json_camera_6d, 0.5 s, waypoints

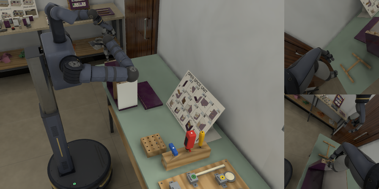R -250 -260 1865, 0 78 62, -15 -62 77, 0, tips 15 34 125, 16 52 126, 6 44 72, -10 41 64, -21 39 57. L -261 -441 2022, -1 78 62, -99 8 -11, 36, tips 15 -21 124, 23 -72 125, 6 -72 125, -10 -40 66, -22 -39 60. Base. Camera 2086, 1 -78 -63
{"right": {"position": [-0.250, -0.260, 1.865], "rotation": [-0.989, 0.089, -0.116, -0.147, -0.618, 0.772], "gripper": 0.000, "thumb": [0.015, 0.034, 0.125], "index": [0.016, 0.052, 0.126], "middle": [0.006, 0.044, 0.072], "ring": [-0.010, 0.041, 0.064], "little": [-0.021, 0.039, 0.057]}, "left": {"position": [-0.261, -0.441, 2.022], "rotation": [0.139, 0.619, -0.773, -0.990, 0.079, -0.114], "gripper": 0.036, "thumb": [0.015, -0.021, 0.124], "index": [0.023, -0.072, 0.125], "middle": [0.006, -0.072, 0.125], "ring": [-0.010, -0.040, 0.066], "little": [-0.022, -0.039, 0.060]}, "base": [0.000, 0.000, 0.000]}

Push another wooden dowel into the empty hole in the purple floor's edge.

{"right": {"position": [-0.251, -0.270, 1.858], "rotation": [-0.989, 0.087, -0.116, -0.145, -0.619, 0.772], "gripper": 0.000, "thumb": [0.015, 0.042, 0.124], "index": [0.017, 0.049, 0.125], "middle": [0.006, 0.044, 0.071], "ring": [-0.010, 0.041, 0.064], "little": [-0.021, 0.039, 0.057]}, "left": {"position": [-0.262, -0.441, 2.022], "rotation": [0.139, 0.619, -0.773, -0.990, 0.079, -0.114], "gripper": 0.036, "thumb": [0.015, -0.021, 0.124], "index": [0.023, -0.071, 0.125], "middle": [0.006, -0.072, 0.125], "ring": [-0.010, -0.041, 0.065], "little": [-0.021, -0.039, 0.060]}, "base": [0.000, 0.000, 0.000]}
